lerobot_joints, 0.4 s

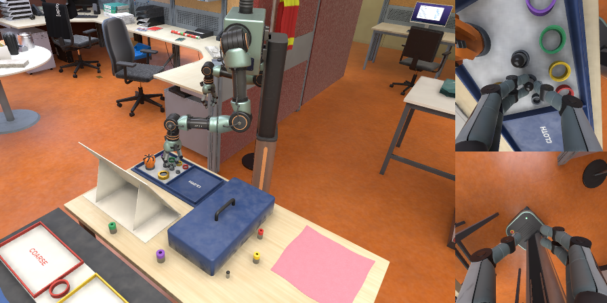R joints -28 -3 127 -5 -101 128, 254 -239 122, -4 -4 -100, -65 -76 5, 29, tips 0 -23 146, 12 23 147, -12 23 147. L joints -15 11 101 7 -83 40, 345 305 34, 5 5 -100, -79 -61 -7, 4, tips 0 11 145, 12 -11 147, -12 -10 146. Torso joints 932. Base. Camera -51 1547 966, 8 -83 -55, -99 -13 4
{"right_j1.pos": -28.1, "right_j2.pos": -2.6, "right_j3.pos": 127.4, "right_j4.pos": -4.7, "right_j5.pos": -101.2, "right_j6.pos": 128.2, "right_grip.pos": 23, "right_thumb_x.pos": 0.0, "right_thumb_y.pos": -23.3, "right_thumb_z.pos": 145.5, "right_index_x.pos": 11.5, "right_index_y.pos": 22.7, "right_index_z.pos": 146.8, "right_middle_x.pos": -11.5, "right_middle_y.pos": 22.8, "right_middle_z.pos": 147.0, "left_j1.pos": -14.7, "left_j2.pos": 10.8, "left_j3.pos": 101.0, "left_j4.pos": 7.4, "left_j5.pos": -83.1, "left_j6.pos": 39.9, "left_grip.pos": 4, "left_thumb_x.pos": 0.0, "left_thumb_y.pos": 11.0, "left_thumb_z.pos": 145.2, "left_index_x.pos": 11.5, "left_index_y.pos": -11.1, "left_index_z.pos": 147.0, "left_middle_x.pos": -11.5, "left_middle_y.pos": -10.1, "left_middle_z.pos": 146.1, "t1.pos": 931.9, "forward.pos": 0.0, "left.pos": 0.0, "turn_left.pos": 0.0}

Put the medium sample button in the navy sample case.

{"right_j1.pos": -28.0, "right_j2.pos": -2.6, "right_j3.pos": 127.3, "right_j4.pos": -4.7, "right_j5.pos": -101.2, "right_j6.pos": 128.2, "right_grip.pos": 23, "right_thumb_x.pos": 0.0, "right_thumb_y.pos": -24.1, "right_thumb_z.pos": 145.4, "right_index_x.pos": 11.5, "right_index_y.pos": 23.3, "right_index_z.pos": 146.8, "right_middle_x.pos": -11.5, "right_middle_y.pos": 23.7, "right_middle_z.pos": 146.9, "left_j1.pos": -14.6, "left_j2.pos": 10.7, "left_j3.pos": 100.7, "left_j4.pos": 7.3, "left_j5.pos": -82.9, "left_j6.pos": 39.8, "left_grip.pos": 6, "left_thumb_x.pos": 0.0, "left_thumb_y.pos": 13.4, "left_thumb_z.pos": 145.2, "left_index_x.pos": 11.5, "left_index_y.pos": -13.2, "left_index_z.pos": 147.0, "left_middle_x.pos": -11.5, "left_middle_y.pos": -13.0, "left_middle_z.pos": 146.0, "t1.pos": 931.9, "forward.pos": 0.0, "left.pos": 0.1, "turn_left.pos": 0.0}
